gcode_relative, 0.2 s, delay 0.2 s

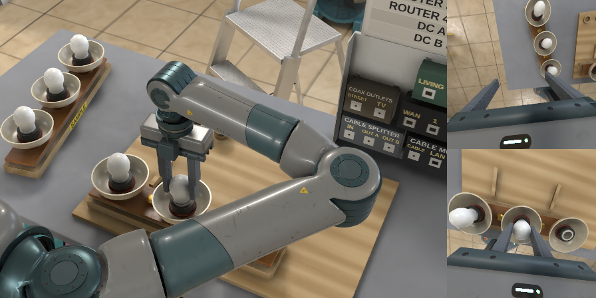R 454 -194 995, 0 0 -100, 5 -100 0, 46. L 564 410 1205, 0 0 -100, 0 -100 0, 128. Base. Camera -264 -633 1917, 65 31 -70, 43 -90 -1

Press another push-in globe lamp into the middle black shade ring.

T1 G91 G1 X0.5 Y0.5 Z-4.8 A0.0 B0.0 C0.0 S34.5
T2 G91 G1 X-0.4 Y0.0 Z0.2
